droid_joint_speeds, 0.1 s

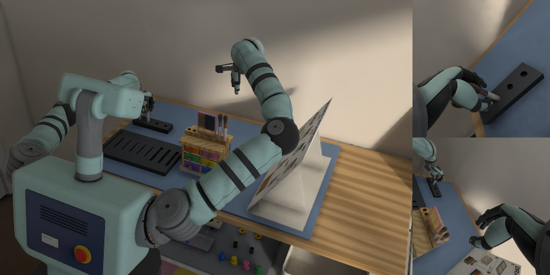R joints 133 70 -88 83 128 -77 40, 620 -176 1152, 8 4 -100, 90 43 9, 26, tips 13 20 104, 20 59 105, 5 59 105. L joints 91 45 -63 45 88 -65 40, 774 264 860, 0 0 -100, -100 0 0, 26, tips 13 -20 104, 20 -58 105, 5 -58 105. Torso joints 146. Base. Camera -512 -576 1799, 75 33 -58, 42 -91 2

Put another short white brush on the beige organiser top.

[0.00, 0.00, 0.00, 0.00, 0.00, 0.00, 0.00, 0.67, 0.000, 0.000, 0.000, 0.000, 0.000, 0.000, 0.000, 0.000, 0.000, -0.01, 0.02, 0.00, 0.04, -0.01, 0.00, 0.02, 0.68, 0.000, 0.000, 0.000, 0.000, 0.000, 0.000, 0.000, 0.000, 0.000, 0.000, 0.000, 0.000, 0.00]
